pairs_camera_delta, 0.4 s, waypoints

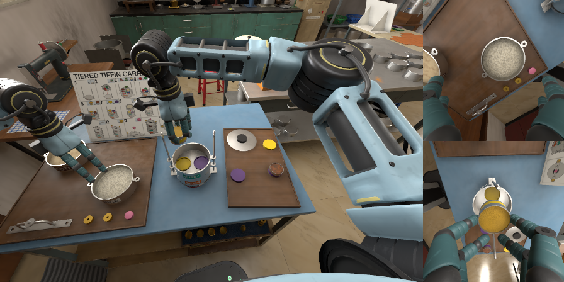R -84 -29 482, 11 61 79, -9 -78 62, 47, tips 18 -30 131, 19 33 131, -19 15 128, -19 -15 128. L -385 63 488, 0 67 74, 84 41 -37, 112, tips 19 82 121, 19 -84 120, -19 -84 120, -19 84 120. Base. Head -15 48. Camera 582, 0 -67 -75

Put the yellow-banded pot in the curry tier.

R: position x=-3 y=+65 z=+74 rotation rx=+0.5 ry=-2.0 rz=-1.6 grip=-15 thumb thumb_x=+0 thumb_y=+11 thumb_z=-2 index index_x=+0 index_y=-18 index_z=-4 middle middle_x=+0 middle_y=+1 middle_z=+0 ring ring_x=+0 ring_y=+0 ring_z=+0 | L: position x=+0 y=+0 z=+0 thumb thumb_x=+0 thumb_y=+2 thumb_z=-2 index index_x=+0 index_y=-1 index_z=+0 middle middle_x=+0 middle_y=-1 middle_z=+0 ring ring_x=+0 ring_y=+0 ring_z=+0 | base forward=+0 left=+0 turn_left=+0.0
